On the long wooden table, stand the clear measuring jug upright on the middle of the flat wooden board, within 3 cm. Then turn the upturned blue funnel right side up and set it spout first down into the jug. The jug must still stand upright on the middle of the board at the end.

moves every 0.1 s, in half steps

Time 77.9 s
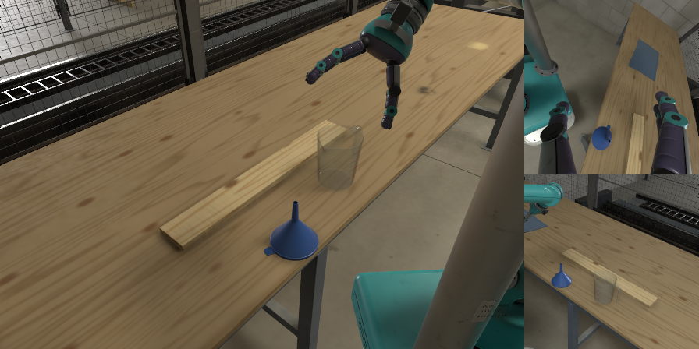C538 R530567382444564447417460540106t500437622i510562623m490562623e584533350

Rt500501500i500499500m500499500
R502498508497506499500t500509500i500491500m500491500
R506496522496514498500t500512500i500488500m500488500
R509494543494526497500t500511500i500489500m500489500
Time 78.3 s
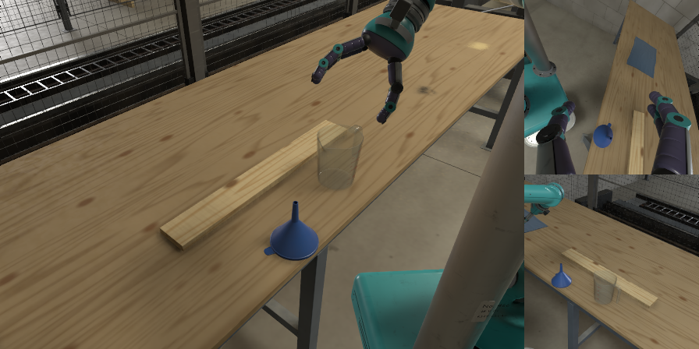C538 R530566384442563449419462544096t500444623i510554624m490554624e584533351

R513492562489538497500t500508499i500490499m500490499
R518494575487546498500t500507499i500490499m500490499
R523498584486552496500t500506500i500489500m500489500
R525506587485556495500t500506500i500488500m500488500
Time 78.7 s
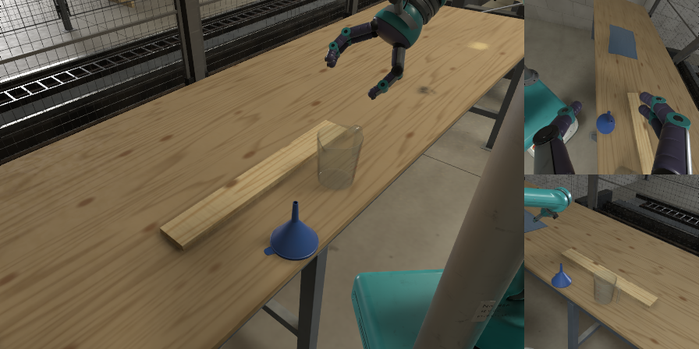C538 R534565401429561465439470573072t500454622i510541623m490541623e585533355

R525512587485556495500t500507500i500488500m500488500
R527520586485556495500t500508500i500488500m500488500
R529528583485558495500t500508500i500495500m500495500
R530534580485558495500t500508500i500495500m500495500
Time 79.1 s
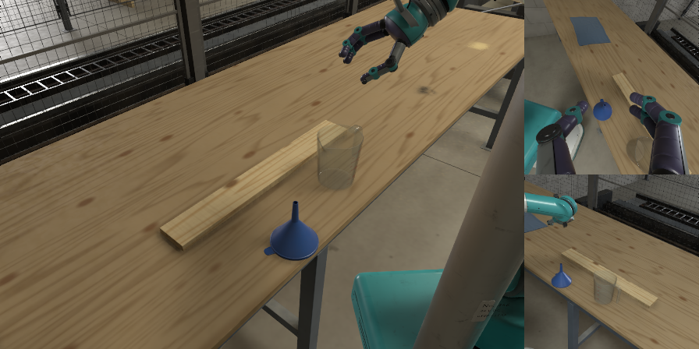C538 R539570419422561488471481594052t500463622i510530623m490530623e586534359

R531540577487558494500t500508500
R531546574487558494500t500500499i500499500m500499500
R532550572485558495500t500509499i500492499m500492499
R533554569485558495500t500504500i500499500m500499500
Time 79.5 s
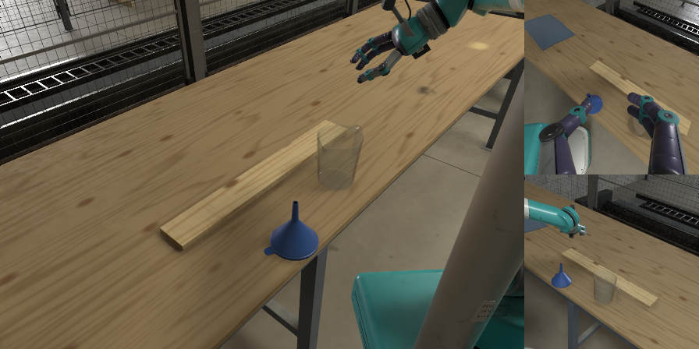C538 R546579434424564513510492599041t500470622i510525623m490525623e588535362

R532558564484558493500t500509499i500494499m500494499
R532562560486558492500t500501500i500502500m500502500
R531566558487558494500
R529570555485558495500t500498501
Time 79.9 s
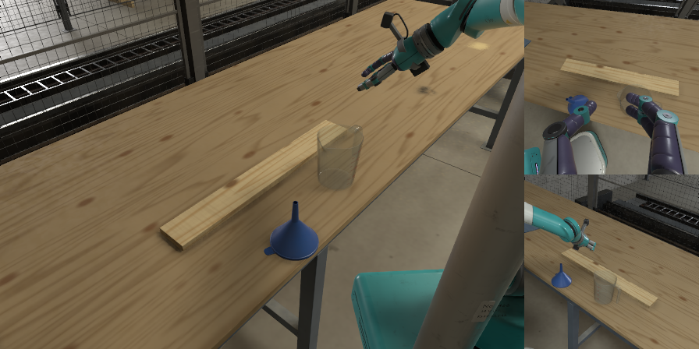C538 R553592447436570534548502588038t500473622i510525623m490525623e588536364

R528574553484558493500
R528576549486558492500
R526578545486558492500
R525580539485558495500
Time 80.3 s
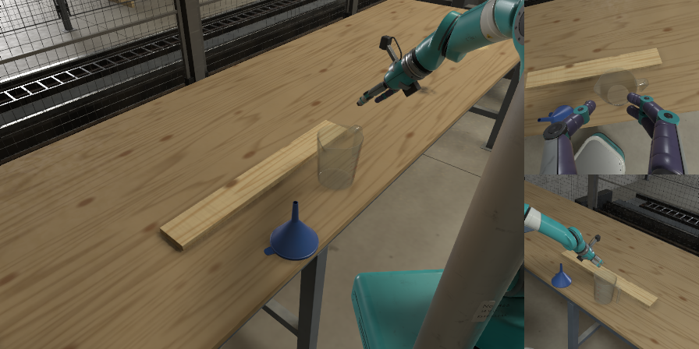C538 R559608458456577547579508561040t500472622i510526623m490526623e586538370

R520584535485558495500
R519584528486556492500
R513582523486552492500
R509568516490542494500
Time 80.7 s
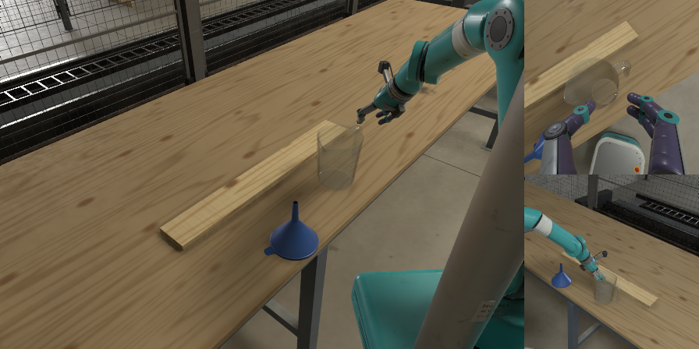C538 R563625464478583551596509527040t500472622i510526623m490526623e583542378

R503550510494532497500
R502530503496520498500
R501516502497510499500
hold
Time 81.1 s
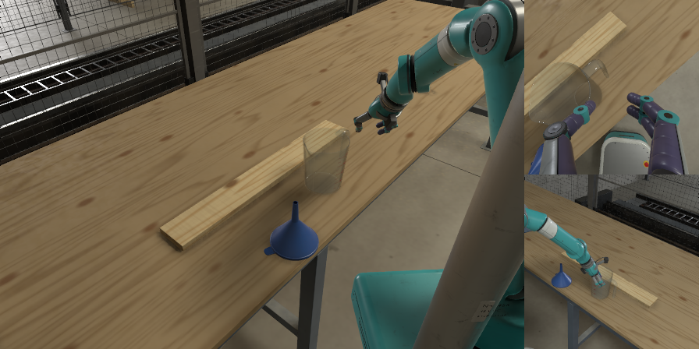C538 R563631464485585551599508514040t500472622i510526623m490526623e581545382

hold
hold
R487500494499502498500
R473500485
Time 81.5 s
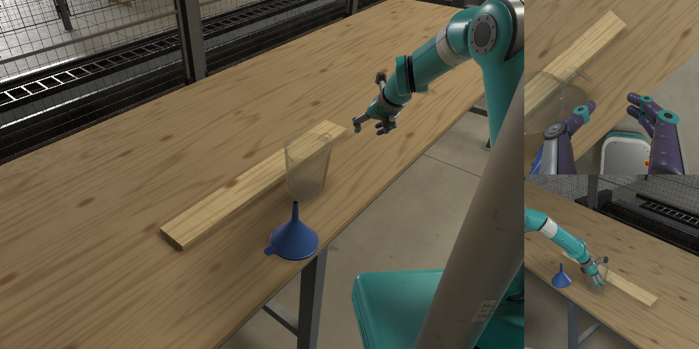C538 R562631464486585551599508513040t500472622i510526623m490526623e580545382

R458498478499504498500
R449498476497504499500
R453500479
R465502483
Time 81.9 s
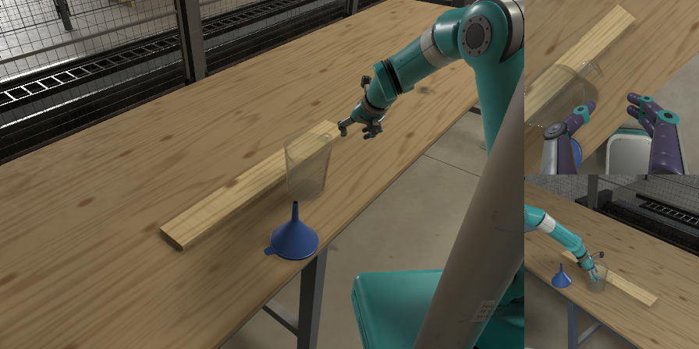C538 R553631460488586550599507511040t500472622i510526623m490526623e576544380

R481502490500502500500
R491500496
hold
hold
R500500500
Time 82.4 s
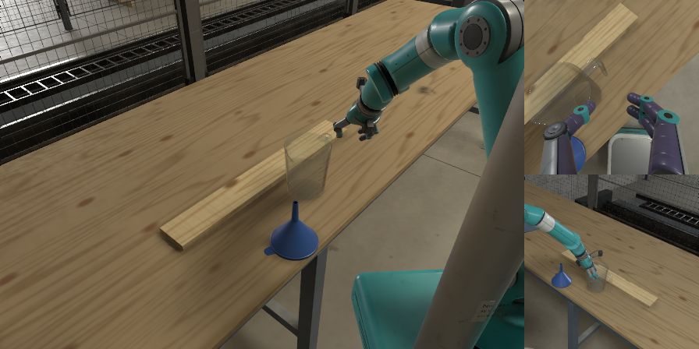C538 R550631458488586550599507510040t500472622i510526623m490526623e575544379

hold
R497500499t500505500i500496501m500496501
R486500496498496501500
R474502494498492501500t500505500i500495500m500495500
R465512495498490501500t500506500i500494500m500494500
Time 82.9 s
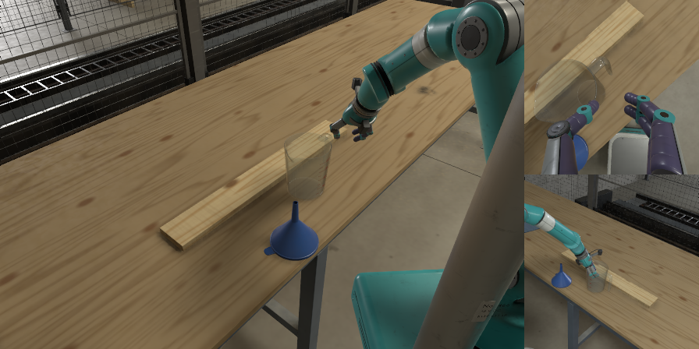C538 R547631458486586549599508514031t500477622i510522623m490522623e574544379

R463522500500492500500t500506500i500494500m500494500
R469532511500494500500t500506500i500495500m500495500
R476540518500496500500t500506500i500494500m500494500
R483544523t500506500i500494500m500494500
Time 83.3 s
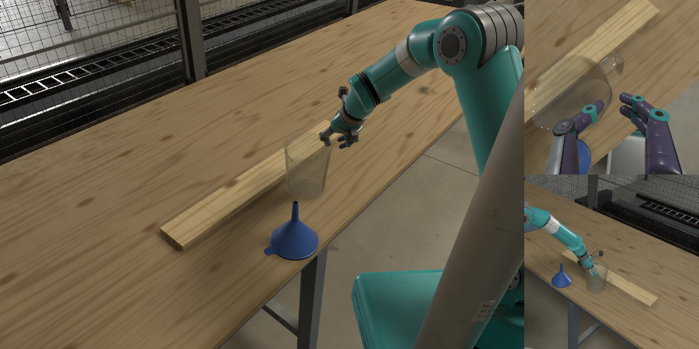C538 R541638460485586548598508518017t500484622i510516623m490516623e570548384

R489544525t500506500i500494500m500494500
R493536520t500506500i500494500m500494500
R495524512t500506500i500494500m500494500
R499512505t500506500i500494500m500494500
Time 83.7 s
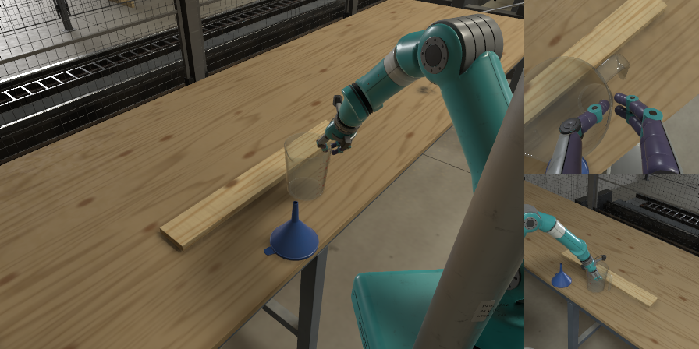C538 R539645463484586548598508518004t500491623i510509624m490509624e568553389

R499506503t500501500i500494500m500494500
Rt500502499i500498499m500498499
Rt500512493i500492495m500491495
Rt500523486i500485491m500484491
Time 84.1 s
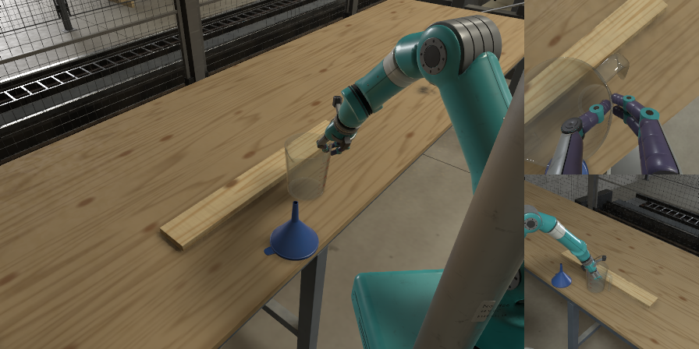C538 R539645464484586548598508518000t500492622i510506623m490507623e567554390

Rt500528480i500479488m500478487
Rt500527481i500480489
hold
R500496500499498503500t500526482
R500486500498498508500
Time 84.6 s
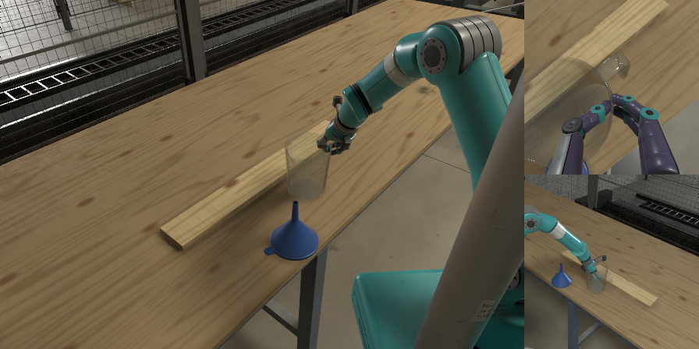C538 R539645464483586548598509518000t500495621i510505622m490506623e568554390

R498472501497498515500
R482454506498498520500
R464442514498498520500
R441444525499498514500
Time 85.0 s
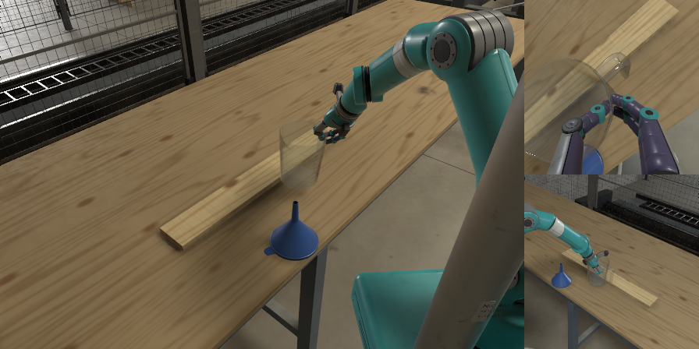C538 R534636466472584546596521519000t500494621i510504622m490506623e570552388

R420456534499498510500
R414476543
R416494546
R434504538
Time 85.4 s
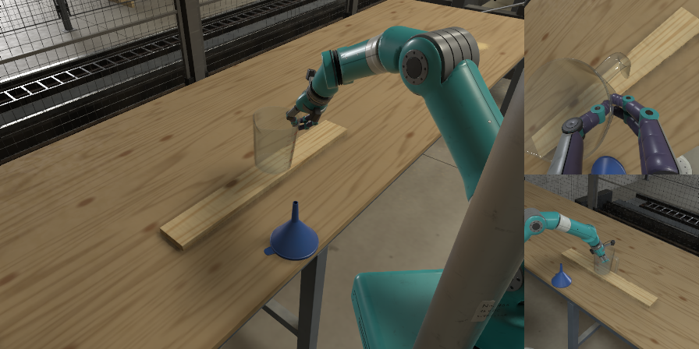C538 R517632474470584545595524520000t500494621i510504622m490506623e563559393

R456508528
R477506516
R489504509
hold
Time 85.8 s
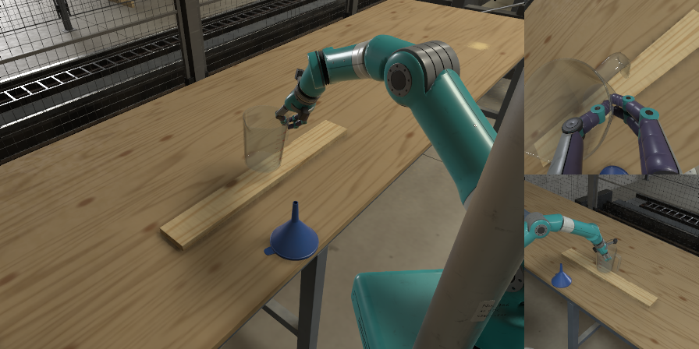C538 R512633477470584545595524520000t500494621i510504622m490506623e559565396

hold
hold
R500504500502500499500
R498512501502500496500
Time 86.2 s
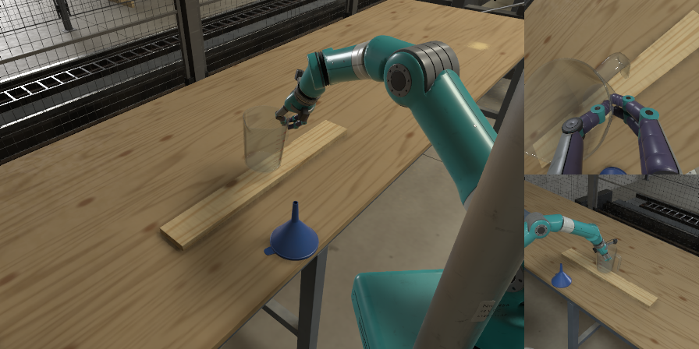C538 R512634477470584546595523520000t500494621i510504622m490506623e559565396

R497520502501500495500
R498524504502500492500
R499524503
R500524500501500495500
